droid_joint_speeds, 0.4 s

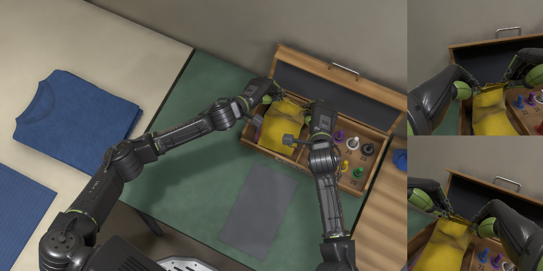R joints 59 31 -56 74 40 -32 45, 711 -123 1010, 39 42 -82, 90 2 44, 0, tips 14 42 124, 22 51 126, 3 48 126, -12 47 122, -28 49 109. L joints 59 9 -57 63 18 -35 70, 715 -37 1004, 38 -54 -75, -92 -11 -38, 0, tips 15 -44 125, 22 -56 127, 2 -48 125, -12 -47 122, -27 -49 110. Torso joints 473. Base. Camera 84 -174 2371, 29 19 -94, 45 -89 -4

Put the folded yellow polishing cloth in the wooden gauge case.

[-0.03, -0.03, -0.01, -0.06, 0.00, 0.06, -0.03, 1.00, 0.000, 0.000, 0.000, 0.000, 0.000, 0.000, 0.000, 0.000, 0.000, 0.000, 0.000, 0.000, 0.000, 0.000, 0.000, -0.02, -0.03, 0.00, -0.10, -0.02, 0.08, -0.01, 1.00, 0.000, 0.000, 0.000, 0.000, 0.000, 0.000, 0.000, 0.000, 0.000, 0.000, 0.000, 0.000, 0.000, 0.000, 0.000, 0.000, 0.000, 0.000, 0.000]
